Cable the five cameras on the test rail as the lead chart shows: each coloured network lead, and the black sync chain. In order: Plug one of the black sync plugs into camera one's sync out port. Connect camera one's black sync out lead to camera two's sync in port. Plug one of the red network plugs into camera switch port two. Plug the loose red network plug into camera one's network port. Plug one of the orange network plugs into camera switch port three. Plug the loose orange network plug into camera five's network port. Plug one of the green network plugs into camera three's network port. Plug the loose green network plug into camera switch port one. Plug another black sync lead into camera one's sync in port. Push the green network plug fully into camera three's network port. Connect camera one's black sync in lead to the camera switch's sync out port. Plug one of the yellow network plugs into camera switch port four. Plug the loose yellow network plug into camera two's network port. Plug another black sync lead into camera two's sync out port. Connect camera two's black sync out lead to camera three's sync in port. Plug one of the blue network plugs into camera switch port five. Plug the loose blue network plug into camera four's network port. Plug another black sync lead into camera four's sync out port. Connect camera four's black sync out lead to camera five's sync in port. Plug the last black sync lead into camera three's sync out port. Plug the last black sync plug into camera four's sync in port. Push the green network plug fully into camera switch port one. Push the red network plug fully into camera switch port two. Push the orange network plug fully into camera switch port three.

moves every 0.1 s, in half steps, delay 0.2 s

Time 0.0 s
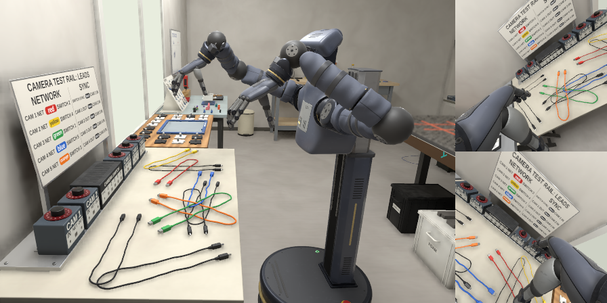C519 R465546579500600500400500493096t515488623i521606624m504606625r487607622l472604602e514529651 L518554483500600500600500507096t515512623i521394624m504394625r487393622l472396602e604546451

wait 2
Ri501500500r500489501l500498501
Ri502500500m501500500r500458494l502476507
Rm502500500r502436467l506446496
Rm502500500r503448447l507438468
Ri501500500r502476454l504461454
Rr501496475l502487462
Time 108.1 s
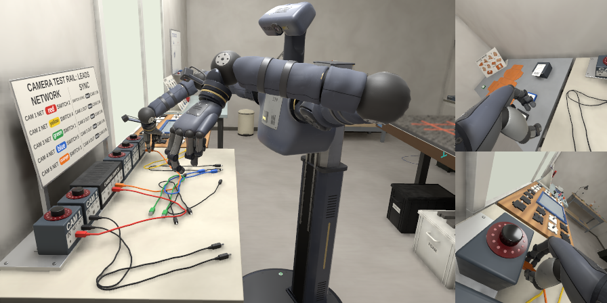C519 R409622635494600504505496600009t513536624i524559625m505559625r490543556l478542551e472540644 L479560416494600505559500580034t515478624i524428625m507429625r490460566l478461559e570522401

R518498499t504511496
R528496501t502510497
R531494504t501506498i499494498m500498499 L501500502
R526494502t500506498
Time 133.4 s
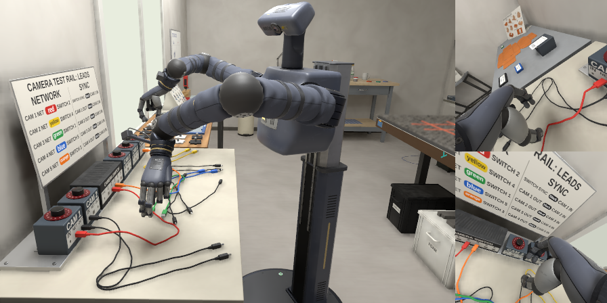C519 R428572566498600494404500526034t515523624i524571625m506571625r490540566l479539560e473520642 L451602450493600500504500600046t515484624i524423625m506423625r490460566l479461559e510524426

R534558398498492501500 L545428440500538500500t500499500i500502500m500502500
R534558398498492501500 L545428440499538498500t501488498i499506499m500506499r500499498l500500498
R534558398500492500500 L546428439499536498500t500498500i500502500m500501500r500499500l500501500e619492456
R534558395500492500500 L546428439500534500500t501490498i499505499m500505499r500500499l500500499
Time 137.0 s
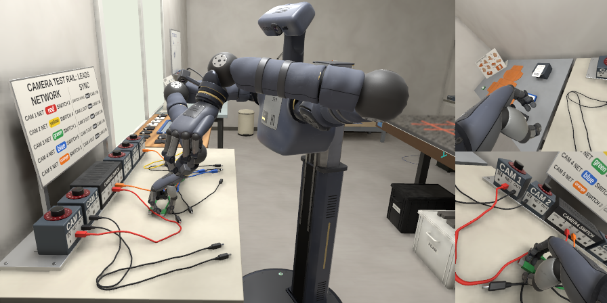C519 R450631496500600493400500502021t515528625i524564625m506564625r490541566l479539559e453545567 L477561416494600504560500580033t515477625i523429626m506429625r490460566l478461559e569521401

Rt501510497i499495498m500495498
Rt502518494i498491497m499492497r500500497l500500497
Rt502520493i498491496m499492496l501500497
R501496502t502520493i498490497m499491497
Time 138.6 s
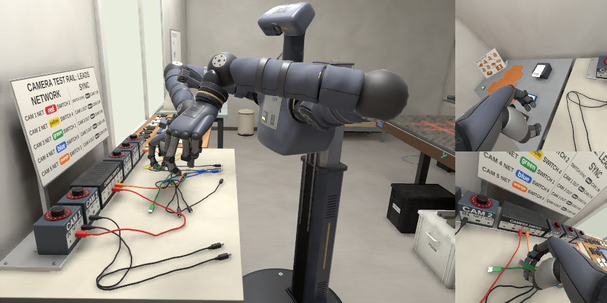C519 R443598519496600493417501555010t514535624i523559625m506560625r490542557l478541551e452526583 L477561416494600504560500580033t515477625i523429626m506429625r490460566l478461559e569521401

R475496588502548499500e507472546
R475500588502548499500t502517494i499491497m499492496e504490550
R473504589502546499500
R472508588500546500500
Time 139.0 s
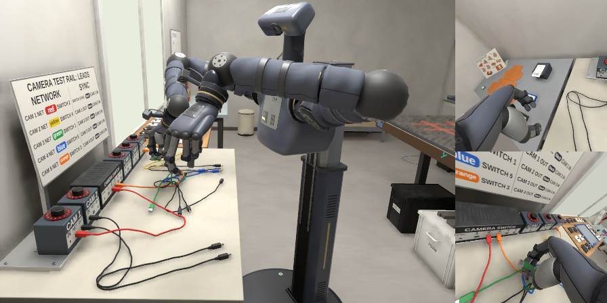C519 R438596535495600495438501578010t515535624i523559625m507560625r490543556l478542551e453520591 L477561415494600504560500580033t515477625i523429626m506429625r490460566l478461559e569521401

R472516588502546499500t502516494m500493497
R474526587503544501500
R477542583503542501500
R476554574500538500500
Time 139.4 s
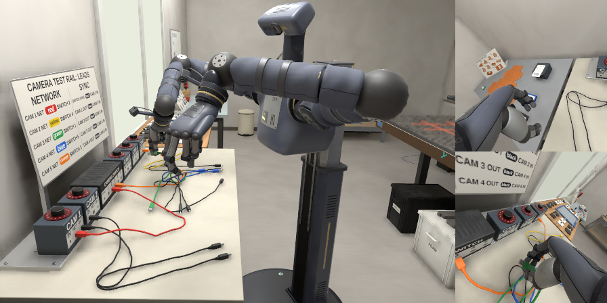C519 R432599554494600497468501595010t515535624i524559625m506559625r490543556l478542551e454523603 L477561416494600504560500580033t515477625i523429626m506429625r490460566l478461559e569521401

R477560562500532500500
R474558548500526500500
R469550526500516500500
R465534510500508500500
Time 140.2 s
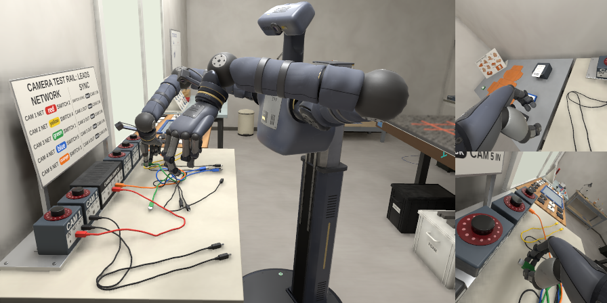C519 R420617572494600500501501600010t516535624i524560625m506559624r490543556l478542551e454534611 L477561415494600504560500580033t515477625i523429626m506429625r490460566l478461559e569521401

R500500500
hold
hold
hold
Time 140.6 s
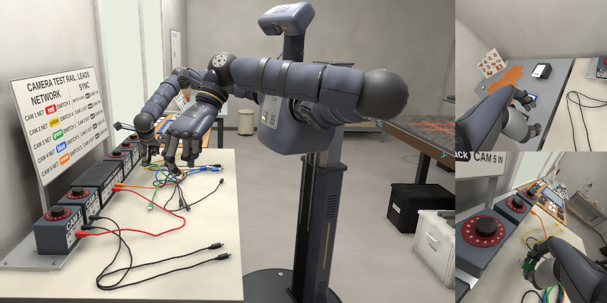C519 R419617572493600500500500600010t516535624i524560625m506559624r490543556l478542551e453535610 L477561416494600504560500580033t515477625i523429626m506429625r490460566l478461559e569521401

hold
hold
hold
R482512501504494503500t499516494
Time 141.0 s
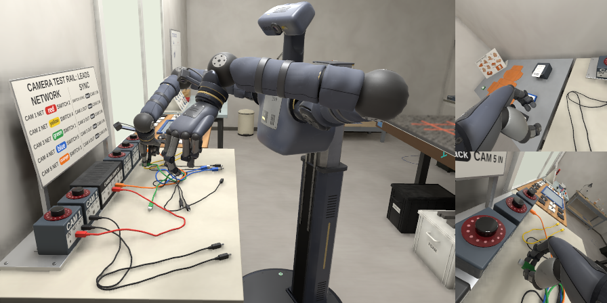C519 R419617572493600500500500600010t516535624i524560625m506559624r490543556l478542551e453535610 L477561416494600504560500580033t515477625i523429626m506429625r490460566l478461559e569521401

R465522503507488505500
R460524501505490504500
R462516500
R470510500
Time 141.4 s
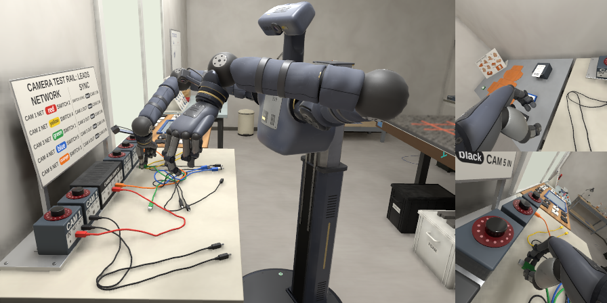C519 R414620572491600502495497600010t515535624i524560625m506559625r490543556l478542551e453536608 L477561416494600504560500580033t515477625i523429626m506429625r490460566l478461559e569521401

R478504501
R482502501
R485500501e498494488
R487500500e499496489 Le500500500
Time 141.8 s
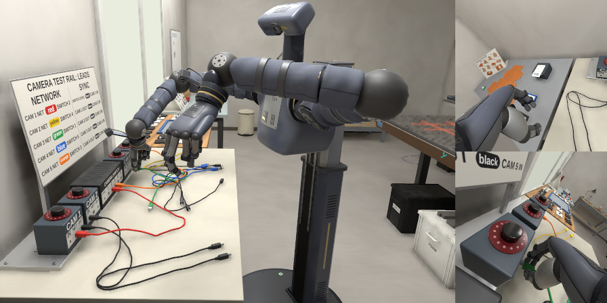C519 R408622572491600502495497600010t514535624i524559625m506559625r490543556l478542551e452538605 L477561416494600504560500580033t515477625i523429626m506429625r490460566l478461559e569521401

R487498500
hold
R495500498 L500502500
Rt503516495m499492497
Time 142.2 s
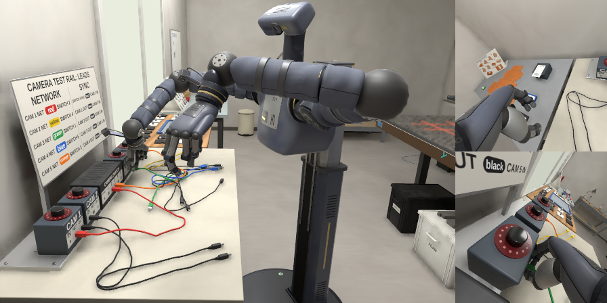C519 R406622572491600502495497600009t513535624i524559625m506560625r490543556l478542551e452538603 L477561416494600504560500580033t515477625i523429626m506429625r490460566l478461559e569521401

L499500498
R495500498501500502500t503520493i498488496m499490496
R491500496501504502500t505532485i497483493m500484492
R488502495500508500500t506535483i497481492m500483491
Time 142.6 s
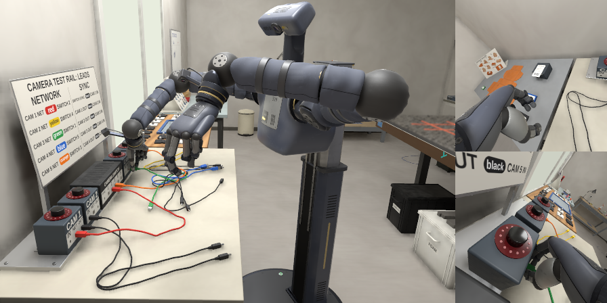C519 R406622572491600502495497600010t514535624i524559625m506560625r490543556l478542551e452538603 L477561415494600504560500580033t515477625i523429626m506429625r490460566l478461559e569521401

R486502494500510500500t506535482i497480491
R485502492498510501500m497483491
R481502490499506503500m496482491
R476502490499502503500t506535481i494483492m496483491
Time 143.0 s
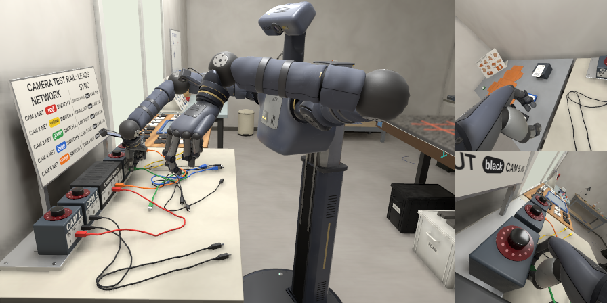C519 R405622572492600504501496600008t514536624i526558625m510560625r490543556l478542551e451539601 L478560416494600504560500580033t515477625i523429626m506429625r490460566l478461559e570521401

R475502488
R475504488
R476504490
hold
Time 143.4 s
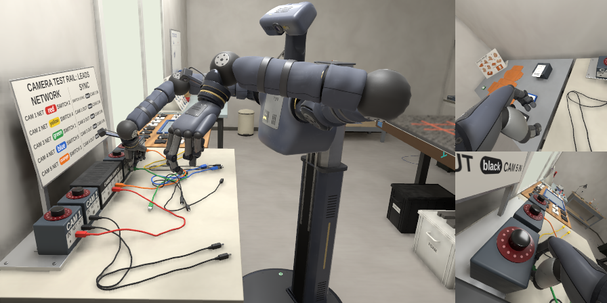C519 R404622572491600504505496600008t512537623i525559625m508561625r490543556l478542551e451540599 L478560416494600504560501580033t515477625i523429626m506429625r490460566l478461559e569521401

hold
hold
R478504489498502501500
R477504487498506501500
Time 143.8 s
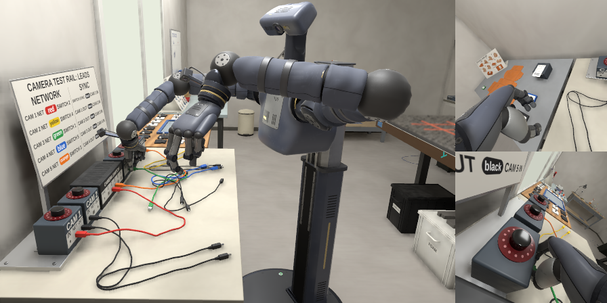C519 R404622572491600505505496600008t512538623i524560625m508561625r490543556l478542551e451540598 L478560416494600504560501580033t515477625i523429626m506429625r490460566l478461559e570521401

R478502489497504504500
R478500494497500504500
R480502497
R479504500
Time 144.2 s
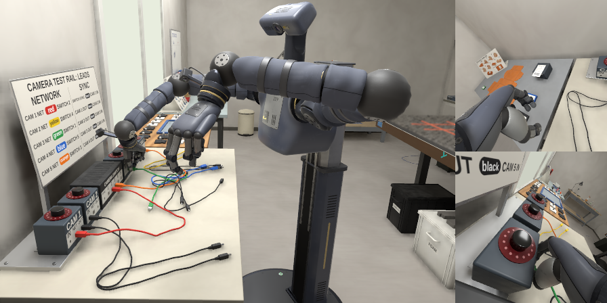C519 R403622571491599505509496599008t512538623i524560625m508562625r490543556l478542551e451541597 L478560416494600504560501580033t515477625i523429626m506429625r490460566l478461559e570521401

R481506499 L491502500
R479508495
R480506493 L491504500
R480504493
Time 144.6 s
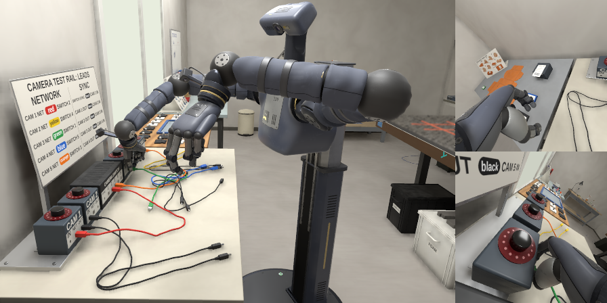C519 R403622571491599505509496599008t512538623i524560625m508561625r490543556l478542551e451541597 L478560416494600504560500580033t515477625i523429626m506429625r490460566l478461559e569521401

hold
hold
hold
R494502501t504518493i498490497m498490496
R505498504t500501500i500499500m500499500 L495502498
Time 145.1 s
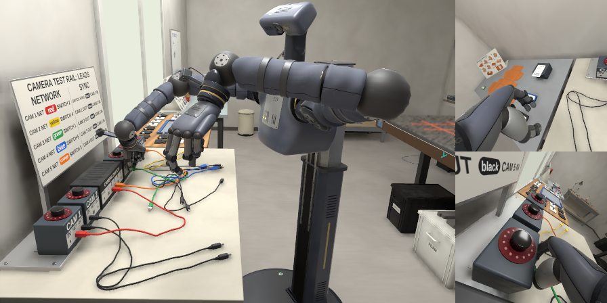C519 R403622571491599505510496599008t512538623i524560625m508561625r490543556l478542551e451541597 L478560416494600504560501580033t515477625i523429626m506429625r490460566l478461559e569521401

R506494506t499499500i500502500m500501500 L495502498
R505486504t499498500i500503500m501503500 L498500501
R506474503t499498499i500504500m500504500
R508466502t501492500i500508500m500508500r500499502l500499501
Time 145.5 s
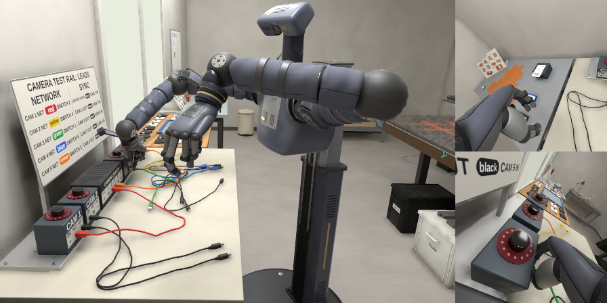C519 R404622572490599504508497600012t512535624i524561625m508563625r490543556l478542551e451540600 L477561415494600504560500580033t515477625i523429626m506429625r490460566l478461559e570521401

R519458501t502488501i500508500m499507500r500497503l501497503
R533448498499498498500m499505500r500498506l500499504
R549448490499488498500t502494501m499502500r500499504l500499503
R558456480499474498500m499501500r500500503l500501504
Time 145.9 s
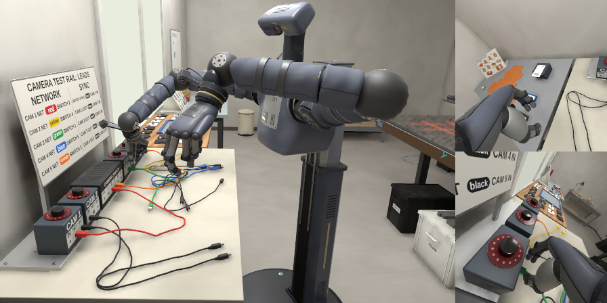C519 R407614572490599504508497600029t513526624i524569625m508570625r490541558l478540553e452535603 L477561415494600504560500580033t515477625i523429626m506429625r490460566l478461559e569521401

R549468473499460498500m499500500r500500502l501499504
R532478467499448498500r500500502l501499504
R522484465499444498500r500500502
R519484464498444496500r500500502
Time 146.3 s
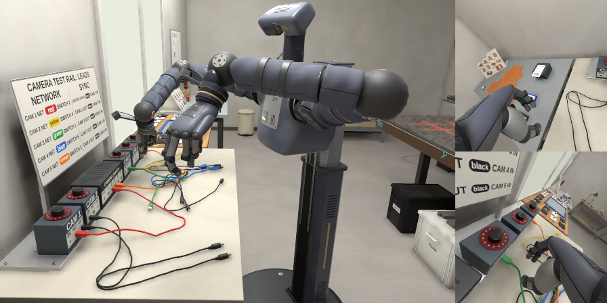C519 R418604567491600500480498598034t515522625i524571625m506571625r490540563l479539558e454527610 L477561416494600504560500580033t515477625i523429626m506429625r490460566l478461559e569521401

R519484464498444496500r500500502e508476511
R521482464499444498500r500500502
R522482461499448498500
R520482457499456498500
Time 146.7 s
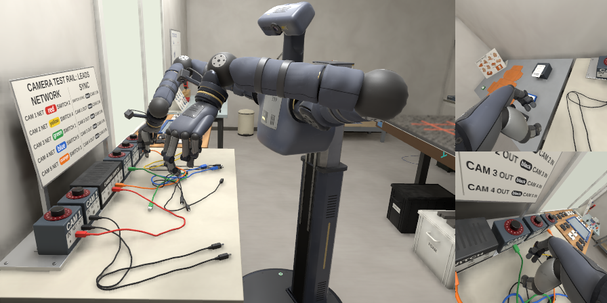C519 R422601560493600496445499584034t515522625i524571625m506571625r490540565l479539559e455524612 L477561416494600504560500580033t515477625i523429626m506429625r490460566l478461559e569521401

R521480450499474498500 L502500499
R523478449 L500500500
R516484466
R507494487500500500500
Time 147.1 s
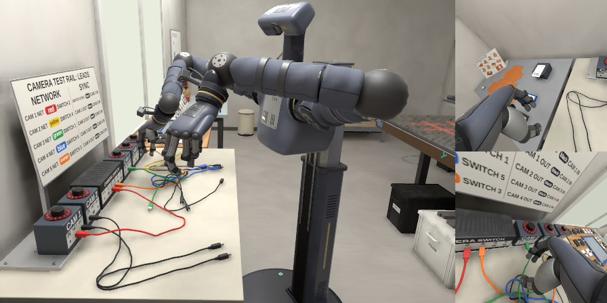C519 R427597550495600495425500567034t515522625i524571625m506571625r490540566l479539559e456520611 L477561416494600504560500580033t515477625i523429626m506429625r490460566l478461559e569521401

hold
hold
B500500502
B500500512
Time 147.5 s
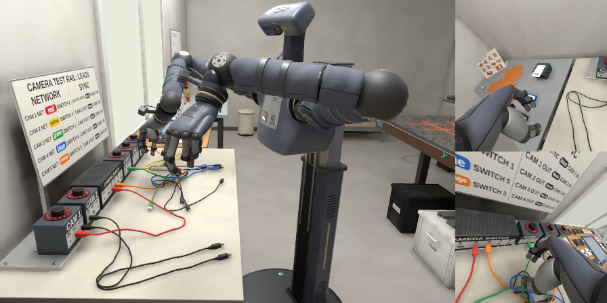C519 R428596547495600495425500567034t515522625i524571625m506571625r490540566l479539559e455519607 L477561416494600504560500580033t515477625i523429626m506429625r490460566l478461559e569521401

B500500529
R501500497 L503500496 B500500545
L504500495 B500500551
B500500547
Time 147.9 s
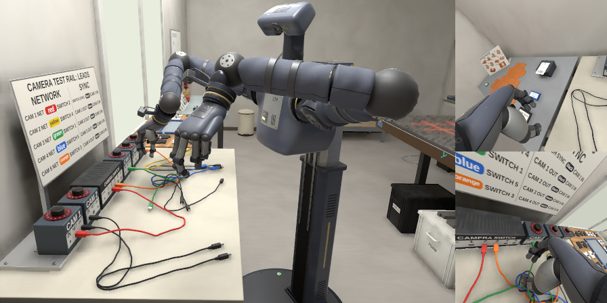C519 R428596540496600494422500562034t515522625i524571625m506571625r490540566l479539559e453519603 L484561411494600503555500583033t515477625i523429626m506429625r490460566l478461559e575521402

B500500533
B500500514
L494498506
hold
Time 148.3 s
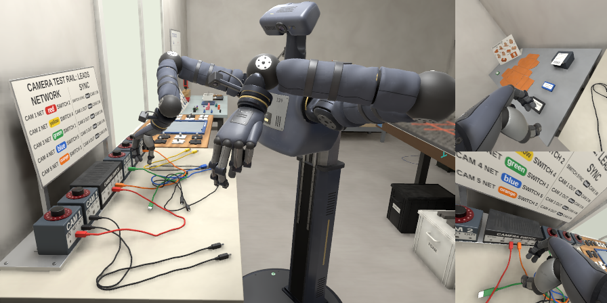C519 R430596522496600494415500552034t515522625i524571625m506571625r490540566l479539559e446519587 L501561401493600503545500589033t515477625i523429626m506429625r490460566l478461559e593521404

R499500503
hold
hold
hold
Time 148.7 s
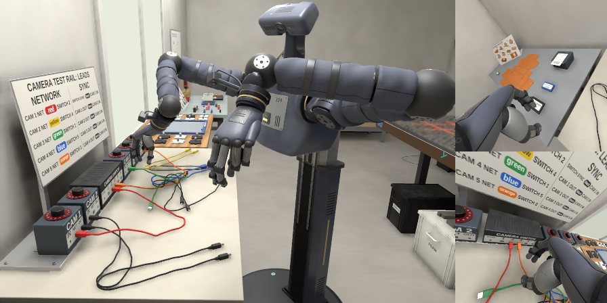C519 R429596523496600494415500553034t515522625i524571625m506571625r490540566l479539559e445519587 L500561402494600503545500589033t515477625i523429626m506429625r490460566l478461559e593521404

L501500502
hold
hold
R509518484500496500500
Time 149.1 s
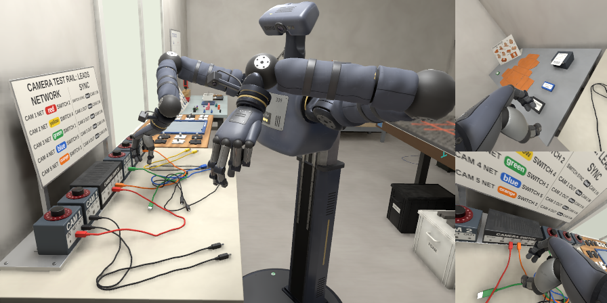C519 R429596523496600494415500553034t515522625i524571625m506571625r490540566l479539559e445519587 L500561402494600503545500589033t515477625i523429626m506429625r490460566l478461559e593521404

R518538465500488500500
R518546458500472500500
R518544458500456500500
R519544463500448500500
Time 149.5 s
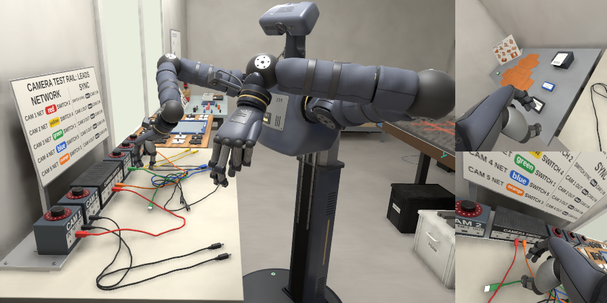C519 R432601518497600494412500547034t515522625i524571625m506571625r490540566l479539559e445521583 L500561402494600503545500589033t515477625i523429626m506429625r490460566l478461559e593521404

R519544467500446500500
R514546475498450501500
R508548482498458501500
R504550491500474500500
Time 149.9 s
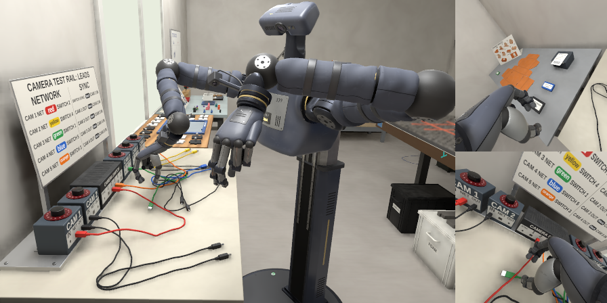C519 R436611510499600494401500511034t515522625i524571625m506571625r490540566l479539559e444526580 L500561402494600503545500589033t515477625i523429626m506429625r490460566l478461559e593521404

R502550499500488500500
R501540502
R500528500
R500514500
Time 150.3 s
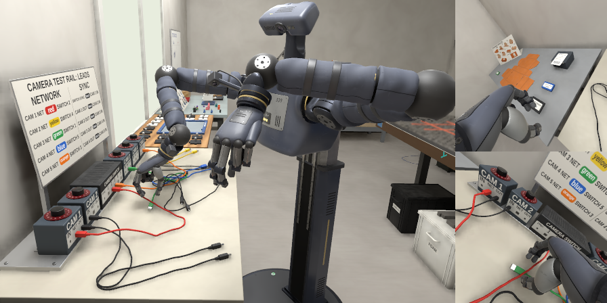C519 R436622509500600494400500494034t515522625i524571625m506571625r490540566l479539559e443532580 L500561402494600503545500589033t515477625i523429626m506429625r490460566l478461559e593521404

hold
hold
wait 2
R499500485t500506500i499495500m500495500
R499502469e501500472
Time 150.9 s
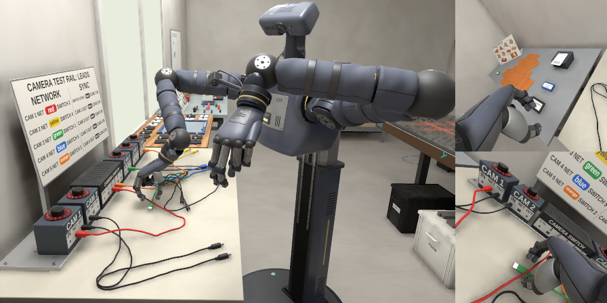C519 R436624509500600493400500494034t515522625i524571625m506571625r490540566l479539559e443534580 L500561402494600503545500589033t515477625i523429626m506429625r490460566l478461559e593521404

R501510468500498500500t500506500i500495500m500495500e502504465
R501518477t500504499m500498499
R501520488t501512497i499494499m500494498r500501498l500501498
R501522497t500503499i500498499m500498499r500501500l500501500
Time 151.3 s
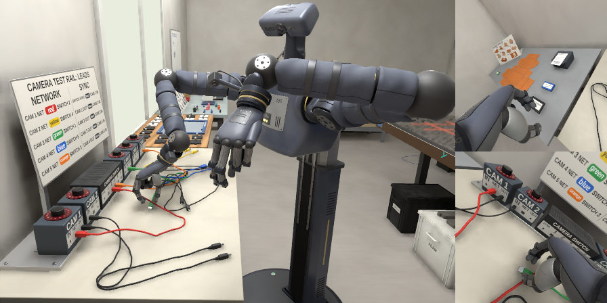C519 R436625504500600493400500494024t515528625i523566625m506566625r490540566l479539559e443535575 L500561402494600503545500589033t515477625i523429626m506429625r490460566l478461559e593521404

R500520500t501508498i499496499m500496499r500500498l500500499
R499518503t500494502i501502501m500502502r500500501l500500501
R499510512l500499501
R499504523m500502501
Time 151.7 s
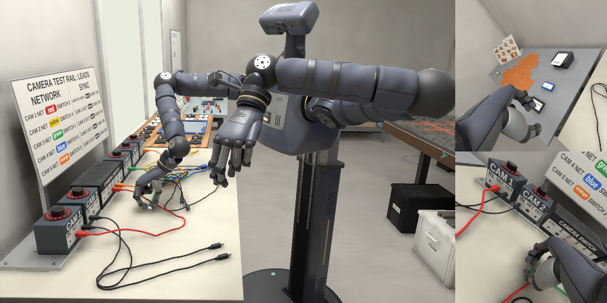C519 R436630502500600493400500493013t515535623i523562624m506563624r490541565l479540559e443538572 L500561402494600503545500589033t515477625i523429626m506429625r490460566l478461559e593520404

R498502530r500500501
R499502532
R498500530
R498500526
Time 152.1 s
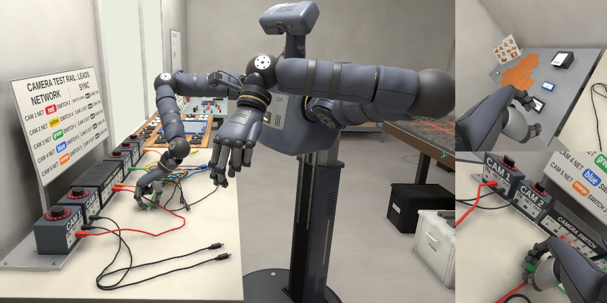C519 R436631506500600493400500493019t515530625i524564626m506564625r490541566l478539560e443538576 L500561402494600503545500589033t515477625i523429626m506429625r490460566l478461559e593520404

hold
R500500500
R501500488
R500502484
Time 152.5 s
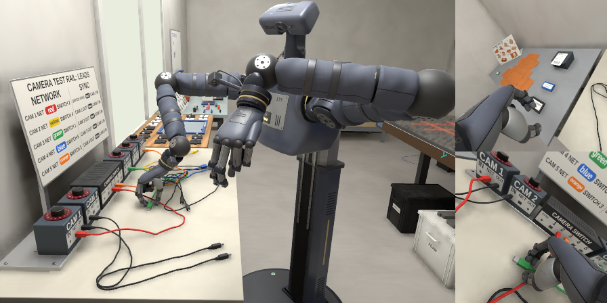C519 R436631511500600493400500493020t515529625i524564626m506564625r490540566l478539560e442538580 L500561402494600503545500589033t515477625i523429626m506429625r490460566l478461559e593520404

R501502488m500501501
R500504496
hold
hold
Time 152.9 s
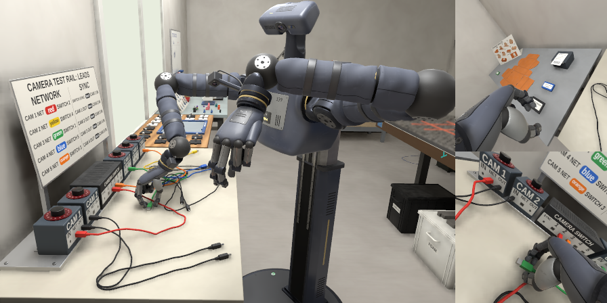C519 R436631509500600493400500493020t515529625i524564626m506564625r490540566l478539560e442538578 L500561402494600503545500589033t515477625i523429626m506429625r490460566l478461559e593520404

hold
Rt500506500i500495500m500497501
Ri500494500m500496501
Rm500495500
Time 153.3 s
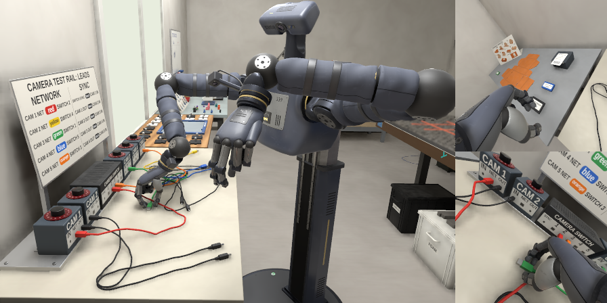C519 R436631509500600493400500493020t515529625i524564626m506563625r490540566l478539560e443538578 L500561402494600503545500589033t515477625i523429626m506429625r490460566l478461559e593520404

R503504501499500498500t501514495i498492497m500493497r500500498l501501499
R504502500t501513496i498493498m500494498r500500497l501500497
R503482501t501511497i499494498m500495498
R501462502500504500500t501511497r500500497l501500497
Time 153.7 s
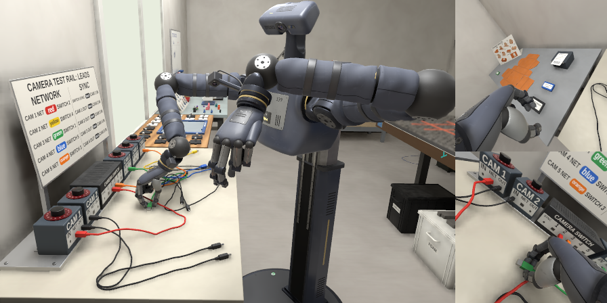C519 R436631509500600493400500493010t515534625i524559626m506559625r490541565l479539559e442538578 L500561402494600503545500589033t515477625i523429626m506429625r490460566l478461559e593520404

R500454500500522500500r500500497l501500497
R502460499500542500500t501510497i499495498
R500466500500556500500t501508498m499496499r500500497l500500498e504488461
R497470499500562500500t501507498i499496499m499497499r500500497l500501498
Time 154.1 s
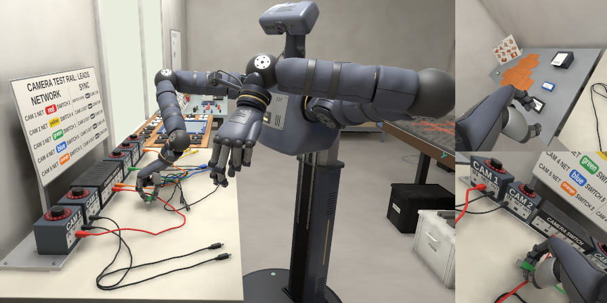C519 R436624509500600493400500505010t515534625i524559626m507560625r490540562l480539555e443535579 L500561402494600503545500589033t515477625i523429626m506429625r490460566l478461559e593520404

R492474502500564500500r499501498
R488478504502566499500i499497499l500501500
R486484508502566499500t501506498
R483486507500566500500m500497499r500501501
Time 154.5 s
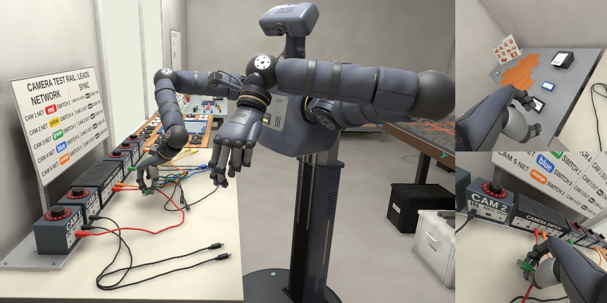C519 R435618509496600493412500548011t514534625i524559626m506560626r490541559l479540553e443534571 L500561402494600503545500589033t515477625i523429626m506429625r490460566l478461559e593521404

R481486508500566500500l500500501
R480488509500564500500t502509498i500496499m500495498
R478490510502564499500t502511498i499495499r500501499l500500499e506494474
R477492508500564500500t502511497r500501498l500501498e507490471
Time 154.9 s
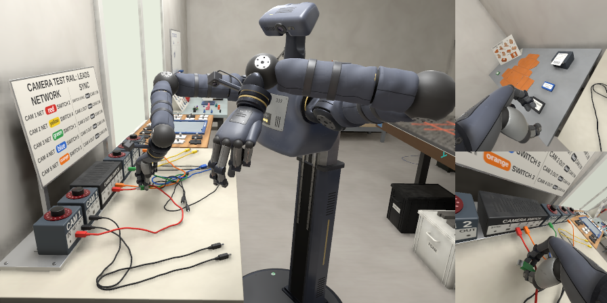C519 R431615511494600496446500584011t514534624i523559625m506561626r490541560l479540554e444536565 L500561402494600503545500589033t515477625i523429626m506429625r490460566l478461559e593521404

R476496506500558500500t502510497r500501497
R476506506502548499500t502508498i500496499m500496498
R471514504500534500500t501506498i500497499r499500500
R470520503500520500500t501505499i500498499m500497499r500499502l501499501
